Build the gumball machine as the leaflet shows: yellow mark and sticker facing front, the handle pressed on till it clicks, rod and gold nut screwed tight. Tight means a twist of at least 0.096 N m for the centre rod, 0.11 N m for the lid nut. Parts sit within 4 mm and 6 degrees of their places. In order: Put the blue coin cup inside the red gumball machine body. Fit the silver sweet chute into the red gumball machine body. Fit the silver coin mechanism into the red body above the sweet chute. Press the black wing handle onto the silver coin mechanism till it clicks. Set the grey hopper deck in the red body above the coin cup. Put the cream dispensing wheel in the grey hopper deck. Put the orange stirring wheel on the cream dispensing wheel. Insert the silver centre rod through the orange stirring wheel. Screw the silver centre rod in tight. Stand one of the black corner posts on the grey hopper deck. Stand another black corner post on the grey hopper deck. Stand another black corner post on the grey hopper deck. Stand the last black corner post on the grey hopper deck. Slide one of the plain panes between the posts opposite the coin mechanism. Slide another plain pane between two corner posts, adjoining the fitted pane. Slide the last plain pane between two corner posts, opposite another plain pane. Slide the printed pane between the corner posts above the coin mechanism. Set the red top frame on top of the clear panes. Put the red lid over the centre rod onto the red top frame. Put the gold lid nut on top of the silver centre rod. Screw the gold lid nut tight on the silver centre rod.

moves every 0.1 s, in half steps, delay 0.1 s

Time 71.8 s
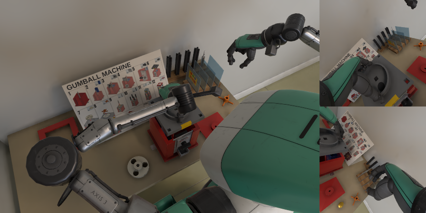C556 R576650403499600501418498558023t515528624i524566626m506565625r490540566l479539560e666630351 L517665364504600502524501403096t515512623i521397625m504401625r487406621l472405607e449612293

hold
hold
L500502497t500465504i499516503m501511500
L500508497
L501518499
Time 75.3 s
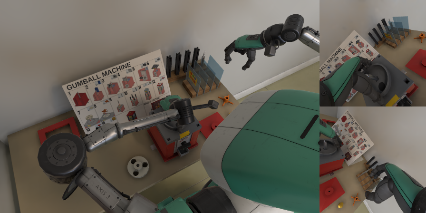C556 R575651403499600501418498558048t515515624i524578626m506578625r490540566l479539560e666630351 L517680364502600500525500403096t514517621i521392623m504398625r487402621l472403606e450619297

R435498449500496500500 L480416491t503499501i500497498r500489498l501493496e492464466
R416500434 L465410481500502500500t502499501
R403498424501494499500 L449406474500504500500t502500500i501495497l500496498
R396498420501494499500 L430414466500504500500t501501500
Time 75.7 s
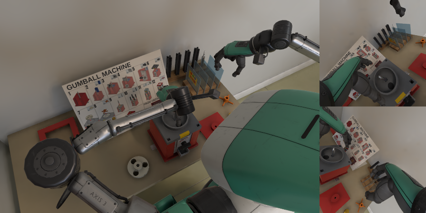C556 R562651393498600501417498556048t515515624i524578626m506578625r490540566l479539560e659635360 L513664362502600501524500403096t517517621i521393624m504390624r487390620l473395602e448612290

R396498420499494499500 L415424457499504501500l499497498
R397500419499494499500e379516571 L407442451499506501500t500499500
R399500417500494500500e372504558 L400458447499506501500t498499500e471522388
R397500419500494500500e368496546 L392478444499506501500e478534384
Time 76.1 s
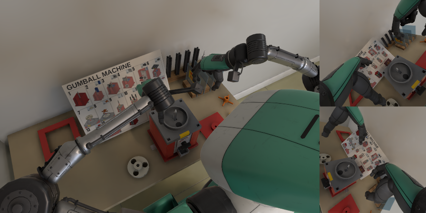C556 R540650376499600500415499552048t515515624i524578626m506578625r490540566l479539560e636641377 L497648354501600501521501402096t518517621i521392623m504390623r487389619l472392600e440612271

R399500420500494500500 L387488443499508501500t498500500
R400502421500494500500 L386498441499508501500
R404510423500494500500 L386500441499506501500
R411526430 L387502443499506501500
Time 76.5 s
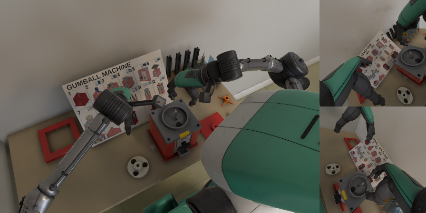C556 R519651360500600500413500549048t515515624i524578626m506578625r490540566l479539560e608640384 L474645341501600501515501401096t515516621i521392623m504390623r487389619l472392600e437621246

R423548439501496501500 L392506444499506501500
R435574449 L407514451499506501500
R447594457499496501500 L427516463
R452608463e468544487 L452518477500502500500
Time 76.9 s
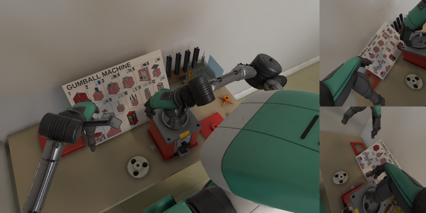C556 R502660346500600501411500546048t515515624i524578626m506578625r490540566l479539560e588642383 L452646330500600501511501401096t515516621i521392623m504390623r487389619l472392600e441630229

R455616466499498501500e470546484 L473518487500502500500
R456618467499498501500e472550480 L487512493
R458616466499496501500
R458616466 L501500499
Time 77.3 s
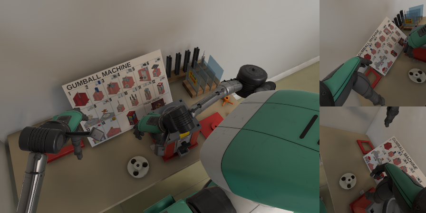C556 R492683339500600500411500545048t515515624i524578626m506578625r490540566l479539560e581651379 L445650326500600501509501400096t515516621i521392623m504390623r487389619l472392600e443632224

R461612469
R468596476e478540474
R476578481499498501500
R487554490
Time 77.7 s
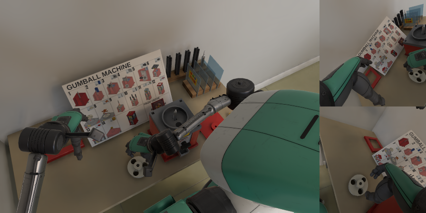C556 R483706332501600500410501544048t515515624i524578626m506578625r490540566l479539560e574661373 L445650326500600501510501400096t515516621i521392623m504390623r487389619l472392600e443632224

R496532496
R500514500501500501500
hold
R500500500
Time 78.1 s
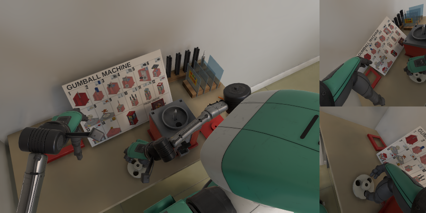C556 R481714331500600500410500543048t515515624i524578626m506578625r490540566l479539560e573665371 L445650326500600501510501400096t515516621i521392623m504390623r487389619l472392600e443632224

hold
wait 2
R500504500
R500510500
R499520499
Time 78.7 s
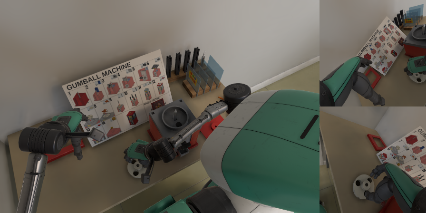C556 R481714331500600500410500543048t515515624i524578626m506578625r490540566l479539560e573665371 L445650326500600501510501400096t515516621i521392623m504390623r487389619l472392600e443632224

R499526499500502503500
R499528499
R500528500501500501500
R500520500
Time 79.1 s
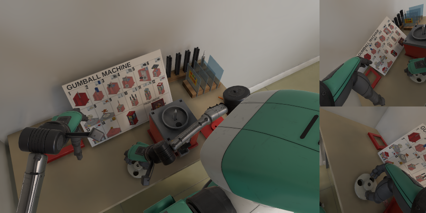C556 R481719330499600500410499544048t515515624i524578626m506578625r490540566l479539560e574667370 L445650326500600501510501400096t515516621i521392623m504390623r487389619l472392600e443632224

R500512500
hold
hold
R500500500
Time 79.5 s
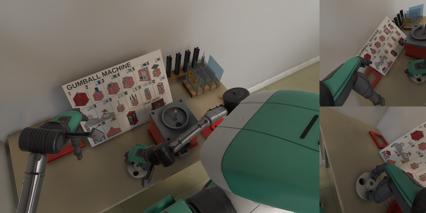C556 R481722330499600501410499543048t515515624i524578626m506578625r490540566l479539560e574669369 L445650326500600501510501400096t515516621i521392623m504390623r487389619l472392600e443632224

hold
Rt500503500i500497500m500497500
Rt500509500i500491500m500491500
Rt500512500i500488500m500488500
Rt500511500i500487500m500488500
Rt500509500i500494500m500495500
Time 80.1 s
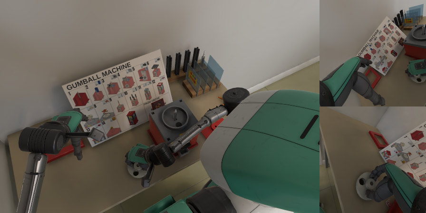C556 R481722330499600501410499543033t515523624i524571626m506570625r490540566l479539560e574669369 L445650326500600501510501400096t515516621i521392623m504390623r487389619l472392600e443632224

Rt500503499i500497499m500497499
Rt501515495i499493497m500493496r500501498l500500498
Rt502526491i498488496m500487494r500500497
R500498500t503529490i498486496m500486494l501500497
R500492500t503529490i498486496m499485495r500500497
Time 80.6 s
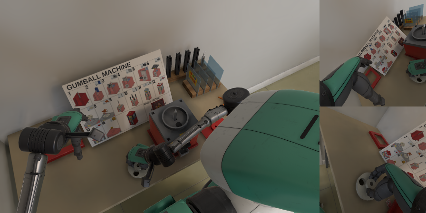C556 R481722330499600501410499543026t515526624i524566625m506567625r490540564l479539558e574669369 L445650326500600501510501400096t515516621i521392623m504390623r487389619l472392600e443632224

R503484500r500500497l501501497e497488506
R504466501i497486495m499485494r500500497e499480510
R506446503r500500497l500500498e500474514
R508420509500498500500r500500497l500500498
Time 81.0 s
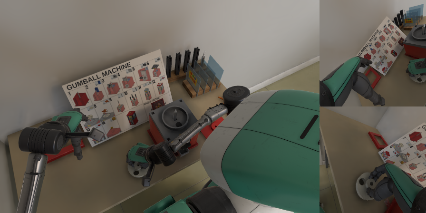C556 R481719331499600501410498543025t515526624i524565625m505566625r490540561l479540555e574667370 L445650326500600501510501400096t515516621i521392623m504390623r487389619l472392600e443632224

R514400511
R517386514500496500500
R520378517r499501498l500501498e507444524
R520372517500496497500e505438523
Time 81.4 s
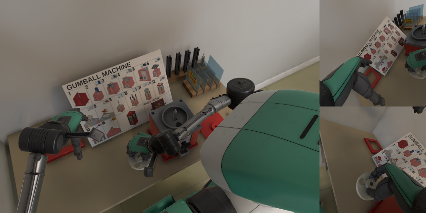C556 R484700333498600501409498542025t515526624i523565625m505566625r491540558l479540553e575659374 L445650326500600501510501400096t515516621i521392623m504390623r487389619l472392600e443632224

R521372519500496497500e504440518
R524378519499494499500r500502499l500501499e510446516
R528388526499494499500
R541406538500492500500
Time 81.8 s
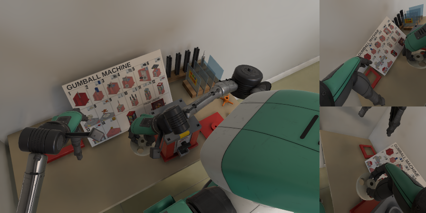C556 R488674337499600500408499539025t515526624i523565625m505566625r490541557l478541551e577647378 L445650326500600501510501400096t515516621i521392623m504390623r487389619l472392600e443632224

R555430550501490499500
R572458567500488497500
R584480577499484499500
R586498578499484499500
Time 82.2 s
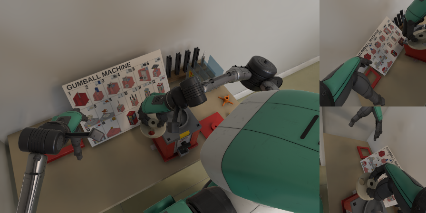C556 R499659347499600501406499533025t515526624i523565625m505566625r490542556l478542551e589643383 L445650326501600501510501400096t515516621i521392623m504390623r487389619l472392600e443632224

R579506571500486500500
R560512556500488500500
R541516538499492499500
R522514520
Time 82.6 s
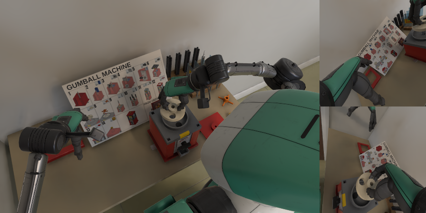C556 R515660361499600501403499523025t515526624i523565625m505566625r490542556l478542551e612647383 L445650326500600501510501400096t515516621i521392623m504390623r487389619l472392600e443632224

R508512509
R501506501t502529490i498486496m500486495
Re504494501
hold
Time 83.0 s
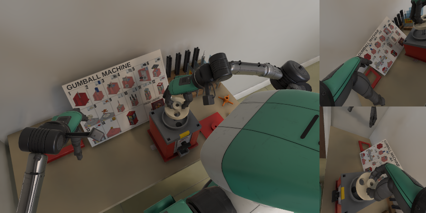C556 R518662364499600500402500521025t515526624i523565625m505566625r490542556l478542551e617648382 L445650326500600501510501400096t515516621i521392623m504390623r487389619l472392600e443632224

hold
R500500500
R500502500501498501500
R499504499
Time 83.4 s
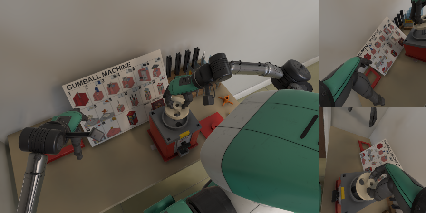C556 R518662364500600500402500521025t515526624i524566625m505566626r490542556l478542551e617647383 L445650326500600501510501400096t515516621i521392623m504390623r487389619l472392600e443632224

R497508500
R497510500501500501500
R497510500503500503500
R500510500
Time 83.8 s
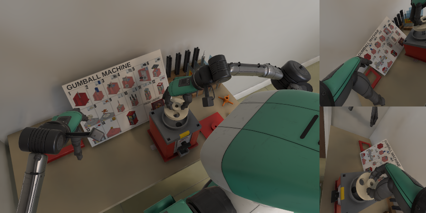C556 R518664364499600501402499520025t515526624i524566625m505566626r490542556l478542551e617648382 L445650326500600501510501400096t515516621i521392623m504390623r487389619l472392600e443632224

R501512499
R500512500
R500510500
R500510500
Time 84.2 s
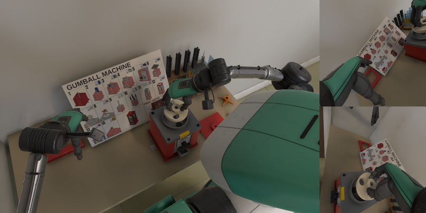C556 R518666364498600502402498520025t515526624i524566625m505566626r490542556l478542551e618650382 L445650326500600501510501400096t515516621i521392623m504390623r487389619l472392600e443632224

R500510500
R500508500
R500506500
hold
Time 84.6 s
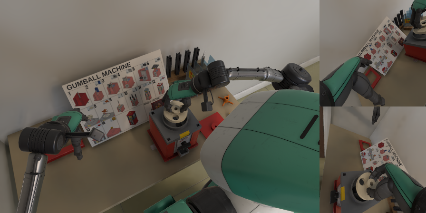C556 R517669364498600502402498520025t515526624i524566625m505566626r490542556l478542551e619651382 L445650326500600501510501400096t515516621i521392623m504390623r487389619l472392600e443632224

hold
hold
R501502499
R500510500
R500520500
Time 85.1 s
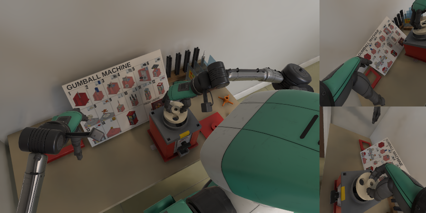C556 R518670364498600502402497520025t515526624i524566625m505566626r490542556l478542551e619651381 L445650326500600501510501400096t515516621i521392623m504390623r487389619l472392600e443632224

R500526500
R501532499
R501532499
R499526499
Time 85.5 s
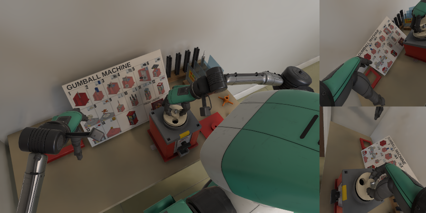C556 R518676364498600502402498520025t515526624i524566625m505566626r490542556l478542551e620653381 L445650326500600501510501400096t515516621i521392623m504390623r487389619l472392600e443632224

R499518499
R500510500
R500506500
hold
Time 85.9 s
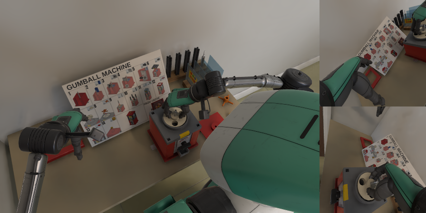C556 R517679364498600502402498520025t515526624i524566625m505566626r490542556l478542551e621655380 L445650326500600501510501400096t515516621i521392623m504390623r487389619l472392600e443632224

hold
hold
R500500500t500515496i499492498m501492497
R500502500t500501500i500499500m500499500
Rt500499500i500501500m500501500
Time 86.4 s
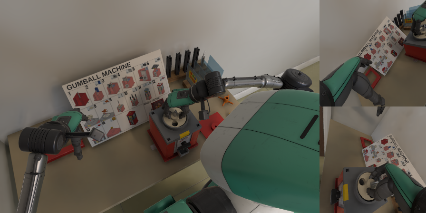C556 R517680364498600502402498520026t515526624i524566626m506567626r490542556l478542551e621655380 L445650326500600501510501400096t515516621i521392623m504390623r487389619l472392600e443632224

R501500499t500499500i500502500m499502500
R501492499t500499500i500502500m500502500
R500482500t500498500i500503500m500502500
R501462501t500492500i500508500m500507500r500500503l500499503
R506446503500498500500i500508500m501508500r500499504
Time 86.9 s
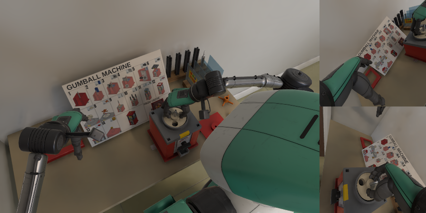C556 R517678364498600502402498520031t515523624i524569626m505570626r490542556l478542551e621655380 L445650326500600501510501400096t515516621i521392623m504390623r487389619l472392600e443632224

R517434511500496500500t500495500m501506499r500497504l501498506
R531434523500494500500r500499505l500499503
R555446541500490500500r500499505
R576464557499486499500r500500504l500500502e581472477
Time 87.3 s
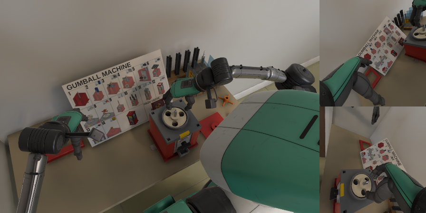C556 R521666366497600502402497518045t515517624i524577626m506577625r490540561l479540556e622650381 L445650326500600501510501400096t515516621i521392623m504390623r487389619l472392600e443632224

R593482569499484499500
R600492576499482499500r500500502
R604500580499482499500l500500502
R604500580500482497500
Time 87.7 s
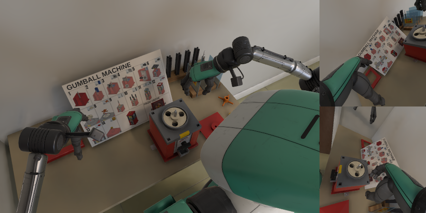C556 R539661380498600501400498507045t515517624i524577626m506577625r490540565l478540558e641645374 L445650326500600501510501400096t515516621i521392623m504390623r487389619l472392600e443632224

R603504579500482497500
R600510576499482499500l501500501
R590528569500484500500
R579550560501486499500
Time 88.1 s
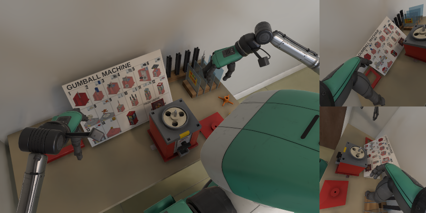C556 R560662396499600501400499494045t515517624i524577626m506577625r490540566l478540559e655640364 L445650326500600501510501400096t515516621i521392623m504390623r487389619l472392600e443632223

R565578549500488497500
R551598540499490499500
R544612533500490500500
R542618531500492500500
